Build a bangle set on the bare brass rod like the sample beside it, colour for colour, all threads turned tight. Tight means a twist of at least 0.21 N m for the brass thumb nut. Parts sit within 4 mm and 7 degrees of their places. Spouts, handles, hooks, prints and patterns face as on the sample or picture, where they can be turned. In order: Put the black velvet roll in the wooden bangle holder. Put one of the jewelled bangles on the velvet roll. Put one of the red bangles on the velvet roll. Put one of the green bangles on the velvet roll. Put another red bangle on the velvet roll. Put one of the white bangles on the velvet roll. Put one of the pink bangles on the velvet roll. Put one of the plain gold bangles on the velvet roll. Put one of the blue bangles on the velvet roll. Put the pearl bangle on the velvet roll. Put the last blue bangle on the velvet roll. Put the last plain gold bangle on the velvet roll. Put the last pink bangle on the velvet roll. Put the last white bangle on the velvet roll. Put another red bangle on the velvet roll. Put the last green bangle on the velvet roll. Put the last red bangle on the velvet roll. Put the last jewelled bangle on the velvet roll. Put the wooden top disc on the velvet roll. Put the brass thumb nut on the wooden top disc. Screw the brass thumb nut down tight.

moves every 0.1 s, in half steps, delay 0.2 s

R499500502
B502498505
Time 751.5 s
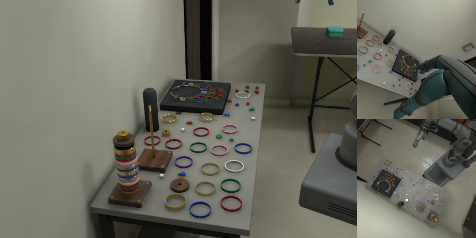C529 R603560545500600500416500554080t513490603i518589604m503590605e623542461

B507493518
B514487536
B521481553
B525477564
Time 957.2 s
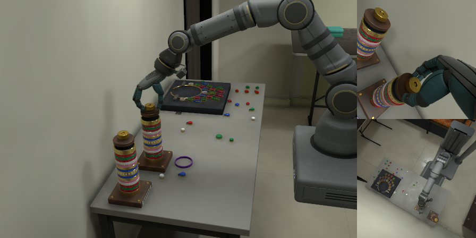C529 R476625504501600502404502470034t513516604i518562605m504563605e574558499

R502498507496448501500t500503500i500496500m500495500
Rt500503500i500501500m500495500
Rt500503500
Rt500503501m500500499
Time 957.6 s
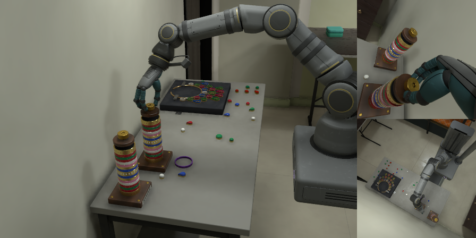C529 R476624505500600501426500433025t513520604i518558606m504558606e569566507

R501500502498506499500t500501500i500497499m500498499
R500500500498540499500t500506499i500493499m500496499
R498500499500582500500t500510497i500490498m500494499
R500500500500616500500t501512497
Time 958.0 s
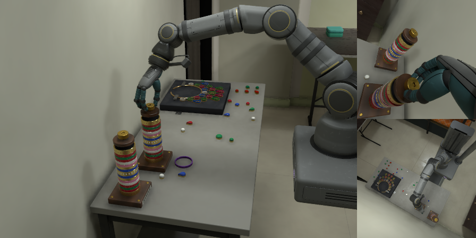C529 R476625505500600500422500437024t513521605i518558605m504558605e570565506

R502500501500628500500t501508498i499495499m500496499
R501500502500630500500t501509498i499494499
R499500502500628500500t501510497i499493498m500495498
R499500502500628500500t501511497i499491498m500494498
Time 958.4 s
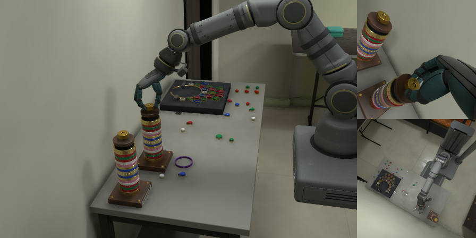C529 R476625504501600500400501505022t513522604i518557605m503557606e575554491

R499498502502630501500
R499498502504632499500
R499498504504632499500
R499498504504632499500t500509498i500493498m500495499
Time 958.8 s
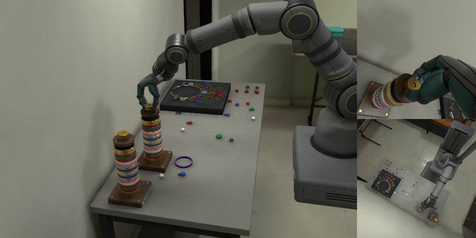C529 R475625504500600498432502573022t513522604i518557605m503557605e569557473

R499498504502628501500t500506499i500496499m500497499
R502498501502600501500t500503500i500499500m500499500
R502500501500560500500t501501500i500501500m500501500
R502498501500496500500t501500500i500502500m500502500
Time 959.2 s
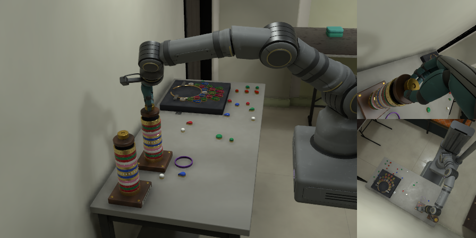C529 R475624505500600500501500600023t512521605i518556605m503556605e556574468

R502498501500440500500t501499500i500502500m500502500
R504498499500398500500t501498500i500503500m500503500
R504500499500376500500t500495500i500506500m500505500
R504502501500366500500t499493500i500506500m500506500
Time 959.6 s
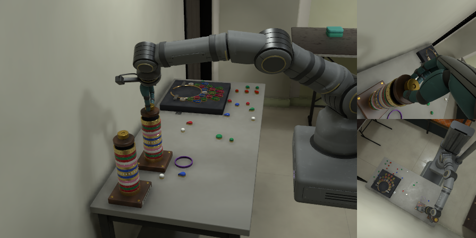C529 R475624505500600500480500598027t514519605i518559605m503559606e560568467

R502502501498362499500t499495500
R502500501498364499500t499498500
R501498502499370502500
R501496502499372502500
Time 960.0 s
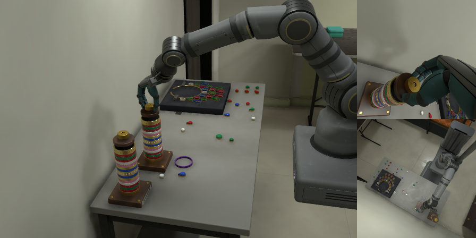C529 R476625504502600499415502553038t513514605i518564605m503565606e572555478

R501496502499370502500
R499492504498366501500t500506500i500495500m501495500
R497492503495362503500t500507500m501494500
R498494506495378503500i500494500m500494500
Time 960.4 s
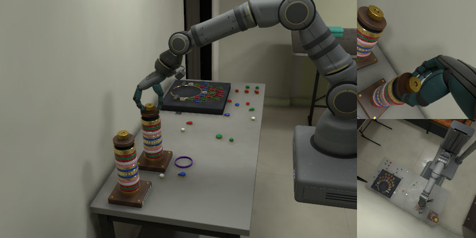C529 R476625504502600502403502478037t513515605i518564605m503564606e574557497

R500498506495422503500t500506500i500494500m500494500
Rt500502500i500499500m500499500
R501498502498492499500t500506499i499496499m500498499
Rt500510497i499494498m500497498
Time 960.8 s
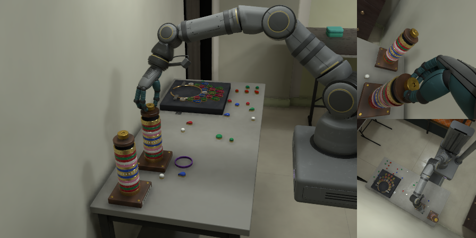C529 R476625505500600500429500430024t513521605i518558606m503558606e568567507

Rt501511497i499492498m500496498
Rt500512497i500491498m500495499
R500498500500518500500m500495499
R500498500500558500500t500512497i500491498
R500498500500600500500
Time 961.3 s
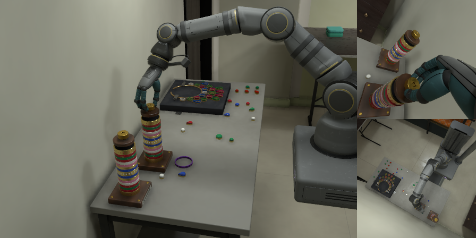C529 R476625505500600500429500430022t513523604i518558605m503558605e568567507

R500500500500624500500t501513496
R500502500500632500500m500495498
R500500500500630500500
R500500500500630500500
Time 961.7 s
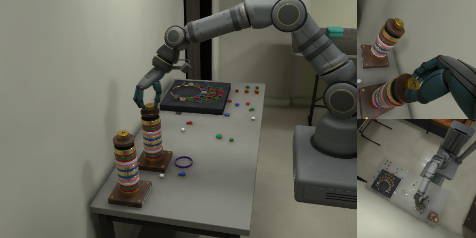C529 R476625505501600500402501480022t512523604i519557605m503557605e574556495

R499500502500630500500
R499498502502632501500
R499498504504634501500
R499498504504634499500
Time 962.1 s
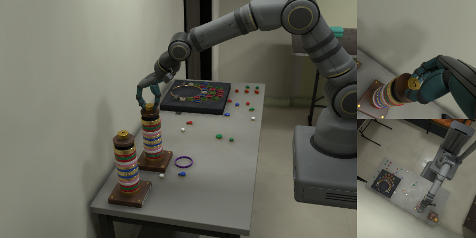C529 R476625504501600498416502555021t513523604i519557605m503558605e571556476

R499498504504634499500
R499498504502622501500t501509498i499494498m500497499
R501498502502592501500t500503500i500499500m500499500
Rt501500500i500501500m500501500
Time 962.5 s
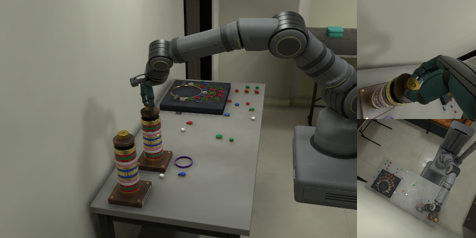C529 R475625505500600500482500598022t513522604i519556605m503557605e558571467

R501498502498486499500t501499500i500502500m500502500
R502498501498434499500t501499500i500503500m500503500
R502500501498396499500t500499500i500503500m500503500
R504500499500376500500t500495499i500506500m500506500
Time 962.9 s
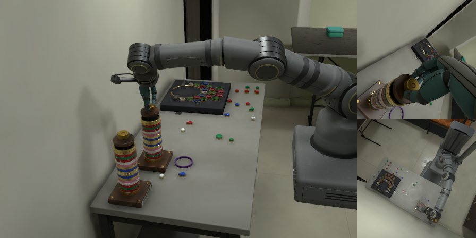C529 R475625505500600500503500600026t513520605i519558605m503558605e556573468

R504502499500366500500t499494499
R504502499500362500500i499504500
R502500499500366500500t500498500
R499498502499370502500
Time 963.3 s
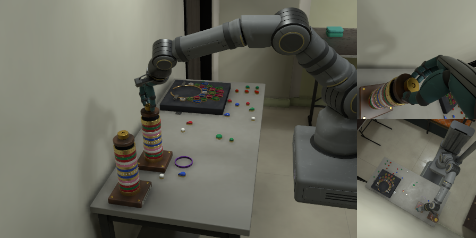C529 R476625505501600500435501576036t513515604i519563605m503564605e570557473

R499496502498372501500
R499496504498368501500
R499494504498364501500t500505500i500495500m501495500
R499492504497362503500t500510500m501490500
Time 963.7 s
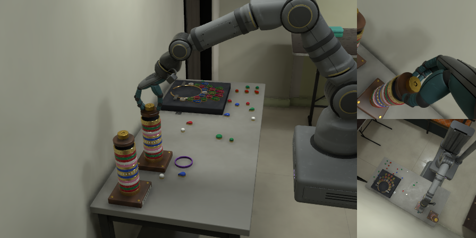C529 R476625504502600501400502508038t513514604i518565605m503565605e574555492

R499494504495382503500t500505500i500495500m500495500
R501496504495426503500t500504500i500495500m500495500
Rt500498500i500495500m500501500
Rt500501500i500499500m500499500
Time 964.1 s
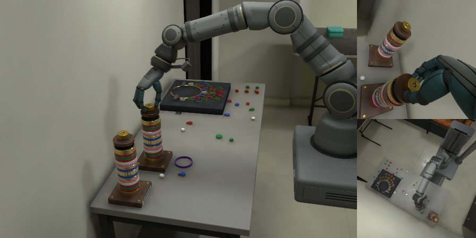C529 R476625505500600501423501436026t513520604i518560605m503558605e569566507

Rt500504499i500497499m500498499
Rt500509498i500495498m500496498
Rt501509498i500493498
R500498500500520500500t501509498i499493498m500495499
R500498500500558500500
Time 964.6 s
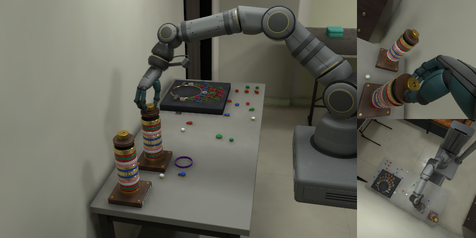C529 R476625505500600500428500431023t513522604i518558605m503558605e568567507

R500498500500598500500t500509498
R500500500501620498500t500510498i500493499
R500500500500626500500t500511497
R499500502500626500500t501511497i500492498m500495498
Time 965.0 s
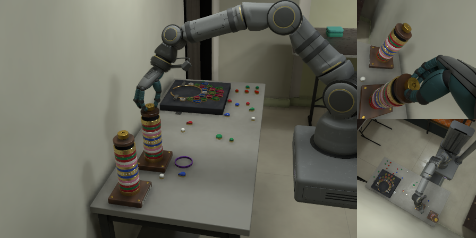C529 R476625505500600500407500463022t513522604i517557605m503557605e574558499

R499500502500626500500
R499500502500626500500
R499498502502626501500
R499498504504628501500
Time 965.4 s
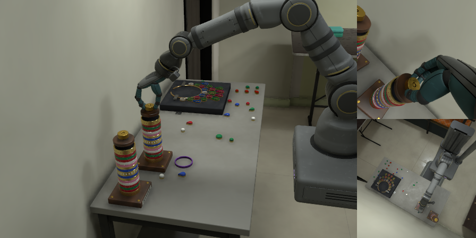C529 R475625504501600499407501537022t513523604i518557605m503557605e573554480

R499498502504612499500t500506499i499496499m500497499
R499498502504582501500t500501500i500499500m500499500
R501498502502530501500t501500500i500501500m500501500
R503502503500466500500t501499500i500502500m500501500
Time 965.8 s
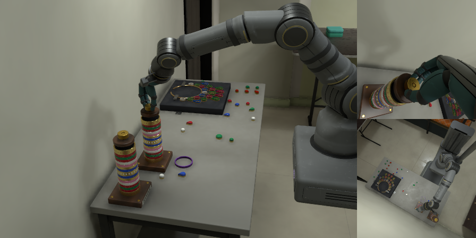C529 R475625504500600499454500589023t512522604i518557605m503557605e564563468

R502504501500416500500t501499500i500503500m500502500
R502504501500390500500t500498500i500503500m500503500
R502502501500384500500t500495500i500505500m500506500
R502500501500382500500t500494500
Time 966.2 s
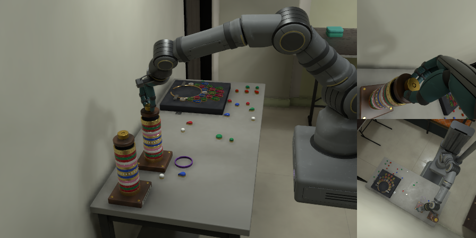C529 R475625505500600500437500578027t513520604i518560605m503559605e569557472

R501498502500382500500t500496500
R499496502499382502500i499502500
R499496502498382501500m501501500
R498496501498380501500
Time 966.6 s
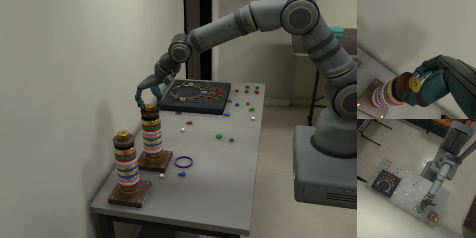C529 R476626505501600501402501519037t513515604i518564605m503564605e574554489

R499496502497394503500t500505500i500495500m500495500
R499496502497420503500i500490500m500490500
R501496502498450501500m500495500
Rt500504500i500496500m500495500
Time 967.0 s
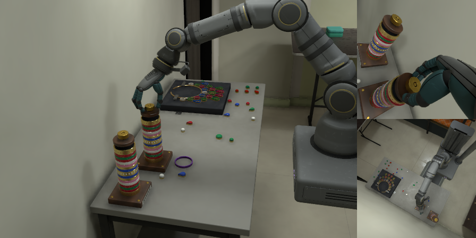C529 R476626505500600501411501454033t513516604i518562605m503562605e572562504

Rt500503500i500502500m500499500
Rt500503500m500499500
Rt500499500i500499500
R500500500t500504499i500495499m500497499
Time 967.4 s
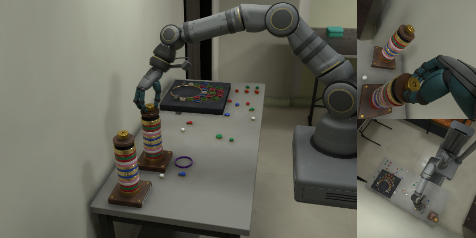C529 R476625505500600500420500440025t513520604i518559605m503558606e570564506

R500500500500518500500t501514496i500488497m500494498
R500500500500556500500t502527490i499481493m500490496
R500500500500592500500t503532486i499478491m500488495
R500500500500612500500t503525491i499483495m500491497
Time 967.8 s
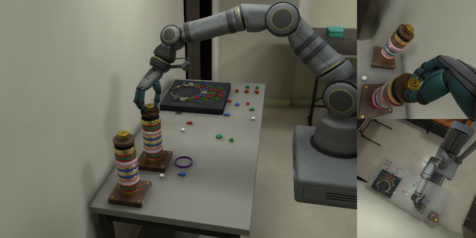C529 R476625505501600500414501450021t513522604i518556605m503557605e571562504

R499500502500616500500i499484495
R499500502500618500500t504526489i499483494m501490496
R498500501500618500500t505530487i499480492m501488495
R498498501502620501500t505533485i499478491m501487495
